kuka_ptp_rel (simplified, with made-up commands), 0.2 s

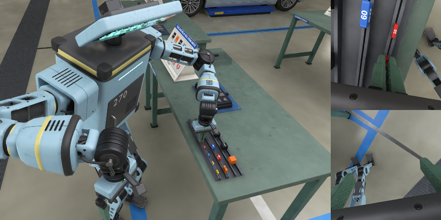R joints -2 114 20 114 112 -83 30, 372 -425 332, 0 0 -100, 0 -100 0, 110. L joints 84 41 -98 105 69 -74 21, 414 187 34, 0 -1 -100, -73 -68 1, 4. Torso joints 491. Base. Camera 633 -694 952, -34 69 -64, 88 47 4

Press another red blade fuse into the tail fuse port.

L: PTP_REL {A1 0.14, A2 0.07, A3 0.12, A4 0.24, A5 0.12, A6 -0.22, A7 0.09}
L: GRIP(0.1)
